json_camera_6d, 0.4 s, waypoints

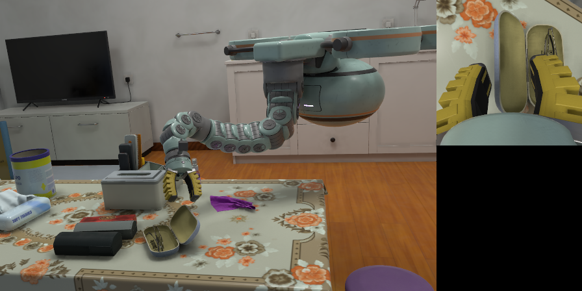R -90 131 1091, 19 85 -48, -90 -4 -43, 42. Camera 487, -7 -97 -24
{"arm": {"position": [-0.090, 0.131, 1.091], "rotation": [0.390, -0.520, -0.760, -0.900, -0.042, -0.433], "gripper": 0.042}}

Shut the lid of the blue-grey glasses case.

{"arm": {"position": [-0.076, 0.170, 1.104], "rotation": [0.533, -0.493, -0.687, -0.844, -0.250, -0.475], "gripper": 0.030}}
